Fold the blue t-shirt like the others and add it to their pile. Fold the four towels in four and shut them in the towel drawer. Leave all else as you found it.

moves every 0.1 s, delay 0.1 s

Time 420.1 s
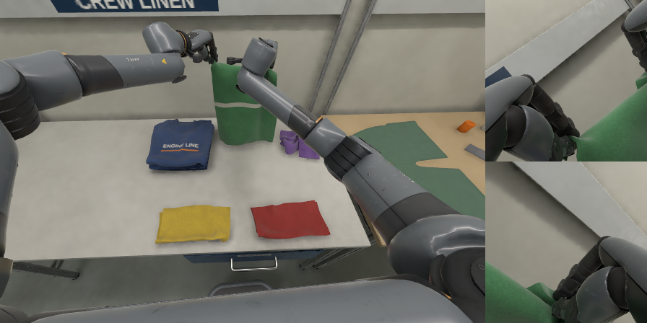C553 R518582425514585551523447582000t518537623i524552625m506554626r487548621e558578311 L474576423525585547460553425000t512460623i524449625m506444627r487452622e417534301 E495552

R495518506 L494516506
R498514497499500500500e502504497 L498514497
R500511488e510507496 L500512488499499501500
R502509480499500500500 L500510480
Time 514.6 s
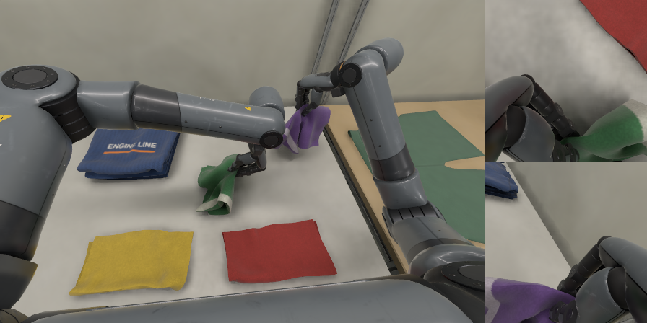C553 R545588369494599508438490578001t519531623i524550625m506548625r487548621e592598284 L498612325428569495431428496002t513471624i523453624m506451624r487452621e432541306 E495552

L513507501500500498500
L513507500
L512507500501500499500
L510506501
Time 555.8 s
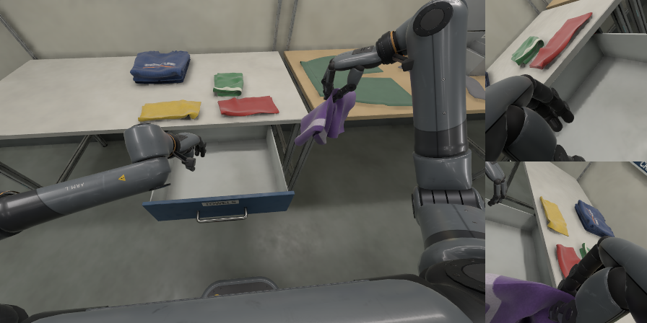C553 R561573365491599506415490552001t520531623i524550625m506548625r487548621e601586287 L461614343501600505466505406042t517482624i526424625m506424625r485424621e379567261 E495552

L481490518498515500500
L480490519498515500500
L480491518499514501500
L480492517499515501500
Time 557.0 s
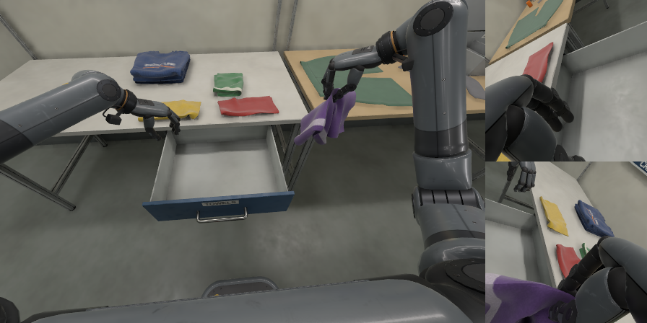C553 R561573365492599506415490552001t520531623i524550625m506548625r487548621e601586287 L435606363502600501414502449042t517482624i526424625m506424625r485424621e381555269 E495552

L479497510500515499500
L480498509501514500500
L483498507501512500500
L486499505500509500500
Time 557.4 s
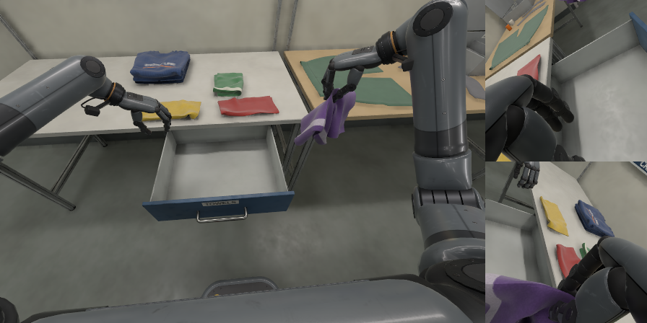C553 R561573365492599506415490552001t520531623i524550625m506548625r487548621e601586287 L426605366503600501405504468042t517482624i526424625m506424625r485424621e384557274 E495552

L490499504500507500500
L495500502
L499500500500501500500
hold
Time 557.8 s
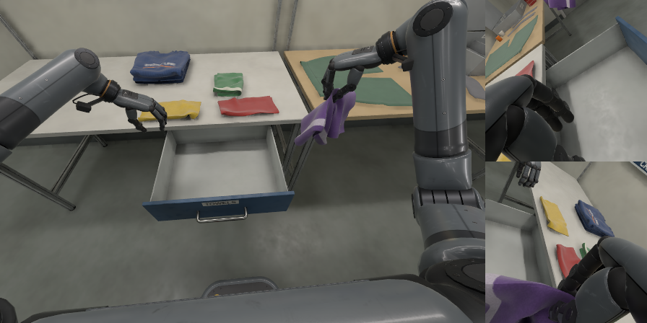C553 R561573365492599506415490552001t520531623i524550625m506548625r487548621e601586287 L424605368504600501403504475042t517482624i526424625m506424625r485424621e386558276 E495552

hold
hold
B506500500
B517500500
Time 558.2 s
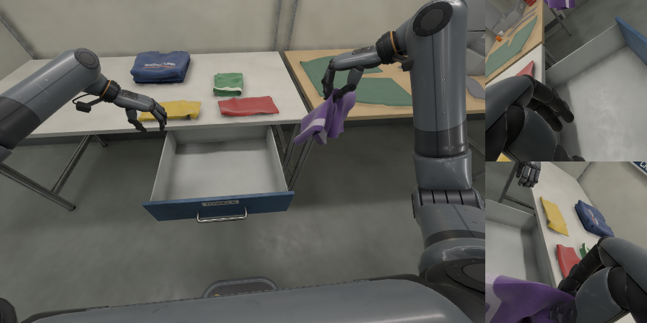C553 R561572365491599506415490552001t520531623i524550625m506548625r487548621e601586288 L424605368504600501403504474042t517482624i526424625m506424625r485424621e386558277 E495552

B529500500
B540500499
B549500499
B556500499
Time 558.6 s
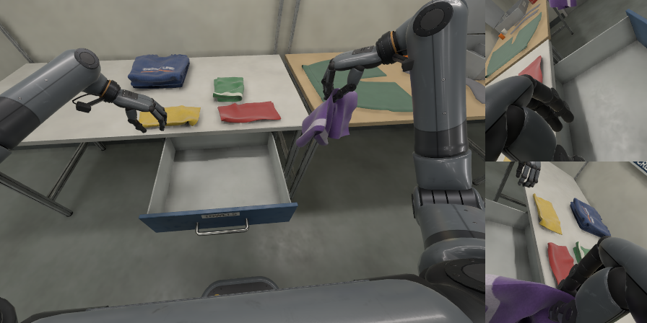C553 R561573365491599506415490552001t520531623i524550625m506548625r487548621e601586287 L424605368504600501403504474042t517482624i526424625m506424625r485424621e386558277 E495552

B560500499
B560500499
B559500499
B554500499
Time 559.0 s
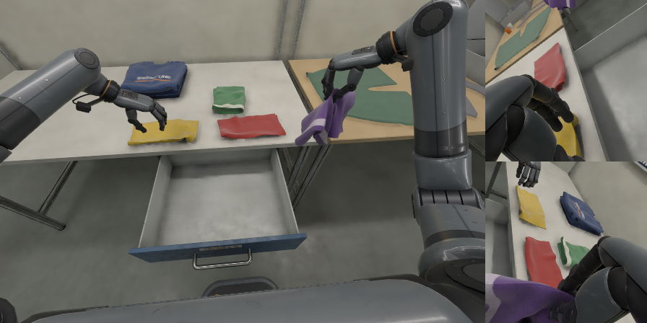C553 R561573365491599506415490552001t520531623i524550625m506548625r487548621e601586287 L424605367504600501403504474042t517482624i526424625m506424625r485424621e386558276 E495552

B548500499
B538500500
L500498498 B527500500
B514500500
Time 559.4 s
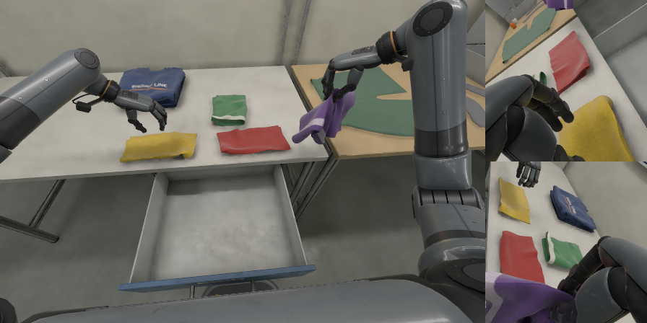C553 R561573365492599505415490552001t520531623i524550625m506548625r487548621e601586286 L424606367504600500403504474042t517482624i526424625m506424625r485424621e386558275 E495552

hold
hold
hold
hold
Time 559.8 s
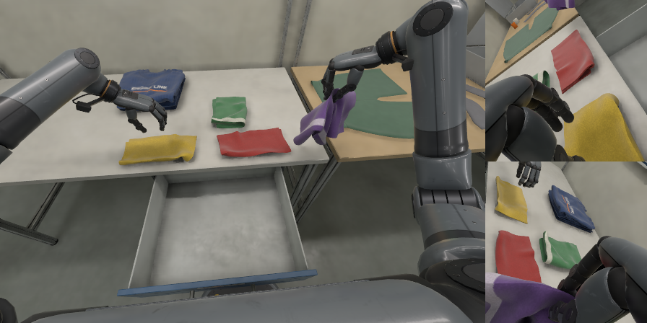C553 R561572365491599506415490552001t520531623i524550625m506548625r487548621e601586288 L424605368504600501403504474042t517482624i526424625m506424625r485424621e386558277 E495552

hold
hold
hold
hold
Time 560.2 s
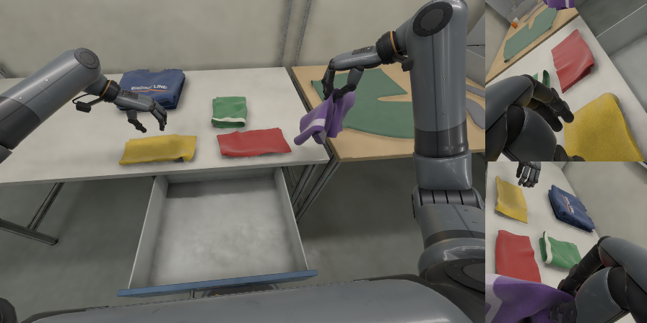C553 R561573365492599506415490552001t520531623i524550625m506548625r487548621e601586287 L423605368504600501403504474042t517482624i526424625m506424625r485424621e386558276 E495552

hold
hold
hold
hold
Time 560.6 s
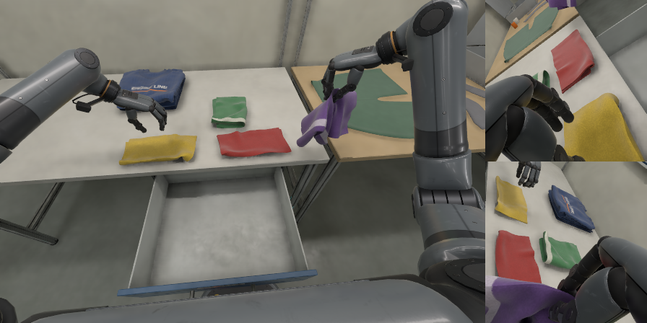C553 R561573365492599506415490552001t520531623i524550625m506548625r487548621e601586287 L424605368504600501403504474042t517482624i526424625m506424625r485424621e386558276 E495552

hold
hold
hold
hold
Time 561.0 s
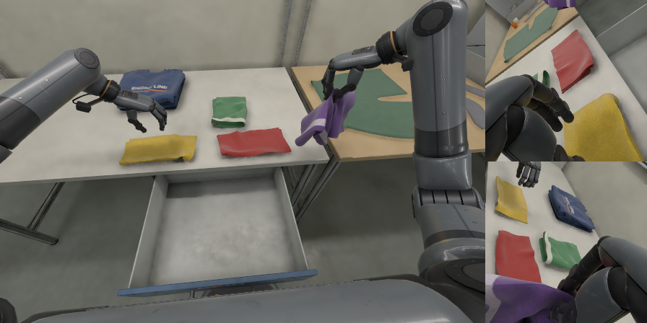C553 R561573365491599506415490552001t520531623i524550625m506548625r487548621e601586287 L424605368504600501403504474042t517482624i526424625m506424625r485424621e386558277 E495552

hold
hold
hold
hold
